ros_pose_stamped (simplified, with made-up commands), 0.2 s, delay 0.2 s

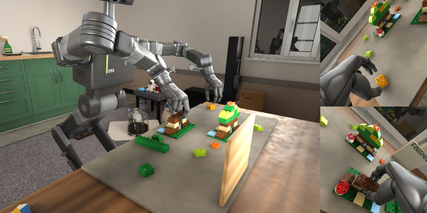R 458 -3 817, 1 0 -100, 100 1 1, 29, tips 15 24 124, 24 69 125, 6 69 125, -10 42 56, -22 41 51. L 457 341 804, 0 0 -100, -92 40 0, 41, tips 15 -18 124, 24 -74 125, 6 -74 125, -10 -40 66, -22 -40 59. Base. Camera 880 -691 1117, -57 76 -31, 80 60 1
right_pose: {position: {x: 0.4577, y: -0.0029, z: 0.8170}, orientation: {x: 0.702, y: 0.712, z: 0.002, w: 0.002}}
right_gripper: {position: 0.0294}
right_thumb: {thumb_x: 0.0149, thumb_y: 0.0243, thumb_z: 0.1242}
right_index: {index_x: 0.0240, index_y: 0.0686, index_z: 0.1251}
right_middle: {middle_x: 0.0065, middle_y: 0.0688, middle_z: 0.1248}
right_ring: {ring_x: -0.0101, ring_y: 0.0425, ring_z: 0.0561}
right_little: {little_x: -0.0220, little_y: 0.0414, little_z: 0.0508}
left_pose: {position: {x: 0.4570, y: 0.3414, z: 0.8036}, orientation: {x: 0.549, y: -0.836, z: 0.001, w: 0.000}}
left_gripper: {position: 0.0408}
left_thumb: {thumb_x: 0.0148, thumb_y: -0.0184, thumb_z: 0.1241}
left_index: {index_x: 0.0237, index_y: -0.0743, index_z: 0.1250}
left_middle: {middle_x: 0.0060, middle_y: -0.0742, middle_z: 0.1247}
left_ring: {ring_x: -0.0099, ring_y: -0.0404, ring_z: 0.0662}
left_little: {little_x: -0.0217, little_y: -0.0396, little_z: 0.0589}
base: {forward: 0.0000, left: 0.0000, turn_left: 0.000}

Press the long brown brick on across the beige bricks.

right_pose: {position: {x: 0.4566, y: -0.0223, z: 0.8424}, orientation: {x: 0.751, y: 0.660, z: -0.002, w: -0.004}}
right_gripper: {position: 0.0423}
right_thumb: {thumb_x: 0.0149, thumb_y: 0.0178, thumb_z: 0.1242}
right_index: {index_x: 0.0239, index_y: 0.0750, index_z: 0.1251}
right_middle: {middle_x: 0.0064, middle_y: 0.0752, middle_z: 0.1248}
right_ring: {ring_x: -0.0101, ring_y: 0.0419, ring_z: 0.0596}
right_little: {little_x: -0.0220, little_y: 0.0409, little_z: 0.0534}
left_pose: {position: {x: 0.4564, y: 0.3413, z: 0.8041}, orientation: {x: 0.549, y: -0.836, z: 0.001, w: 0.000}}
left_gripper: {position: 0.0413}
left_thumb: {thumb_x: 0.0149, thumb_y: -0.0185, thumb_z: 0.1242}
left_index: {index_x: 0.0237, index_y: -0.0745, index_z: 0.1250}
left_middle: {middle_x: 0.0059, middle_y: -0.0749, middle_z: 0.1247}
left_ring: {ring_x: -0.0100, ring_y: -0.0404, ring_z: 0.0663}
left_little: {little_x: -0.0217, little_y: -0.0397, little_z: 0.0590}
base: {forward: -0.0001, left: -0.0001, turn_left: 0.000}
